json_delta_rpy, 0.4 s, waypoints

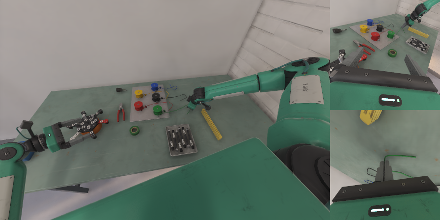R 584 -390 34, 44 -10 -89, -59 72 -37, 1. L 511 248 189, 39 -87 -30, -91 -41 1, 110. Base. Head -20 50. Camera 127 -26 642, 60 -22 -77, -34 -94 0

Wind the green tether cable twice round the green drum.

{"right": {"position": {"x": 0.1, "y": -0.1, "z": 0.0}, "grip": 0.15}, "left": {"position": {"x": -0.2, "y": 0.2, "z": 0.1}, "rotation": {"roll": 0.3, "pitch": -0.2, "yaw": 0.5}}, "base": {"forward": -0.4, "left": 0.1, "turn_left": 0.0}, "head": {"pan": 0.1, "tilt": 0.0}}
